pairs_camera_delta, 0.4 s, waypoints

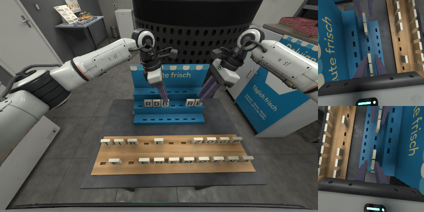R 207 -42 517, -31 64 71, -2 -75 67, 28. L 30 -42 517, 31 63 71, 2 74 -67, 28. Base. Head 0 48. Camera 1353, 0 -67 -74

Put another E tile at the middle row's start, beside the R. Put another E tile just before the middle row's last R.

R: position x=+10 y=+86 z=-74 rotation rx=-0.2 ry=+0.0 rz=+0.0 | L: position x=-31 y=+71 z=-68 rotation rx=-0.1 ry=+0.0 rz=+0.1 | base forward=+0 left=+0 turn_left=+0.0 | head pan=-0.1 tilt=+0.0
